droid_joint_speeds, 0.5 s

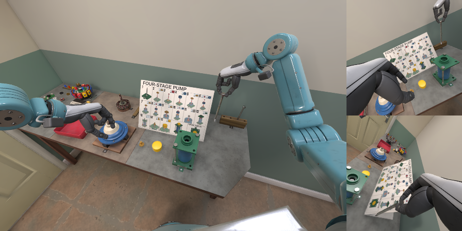R joints 48 38 -8 96 63 -99 -20, 512 -311 359, 1 0 -100, 75 66 0, 4, tips 16 34 124, 16 60 125, 7 45 62. L joints 68 59 -62 125 73 -62 45, 418 141 341, -14 -31 -94, -91 42 0, 15, tips 15 -26 125, 15 -68 126, 7 -44 74. Torso joints 427. Base. Camera 113 -16 685, 68 -14 -72, -20 -98 0

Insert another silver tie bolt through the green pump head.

[0.26, -0.03, -0.34, -0.16, 0.41, -0.04, -0.38, 1.00, 0.000, 0.000, 0.000, 0.000, 0.000, 0.000, 0.000, 0.000, 0.000, 0.00, 0.00, 0.00, 0.00, 0.00, 0.00, 0.00, 0.84, 0.000, 0.000, 0.000, 0.000, 0.000, 0.000, 0.000, 0.000, 0.000, -0.001, 0.000, 0.000, 0.000]
